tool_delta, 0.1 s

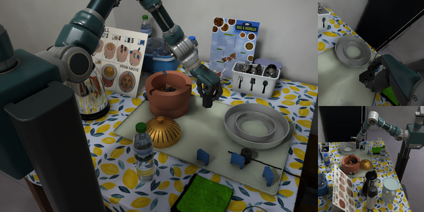R 165 639 899, 1 100 0, 92 -1 -38, 31, tips 15 23 124, 24 69 125, 6 69 125, -10 43 56, -22 42 51. Base. Camera 845, -3 60 80, 100 4 0

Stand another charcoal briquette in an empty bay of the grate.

R522448488501499518486t502517495i499491498m500490497r500500500l500500500 B500500500
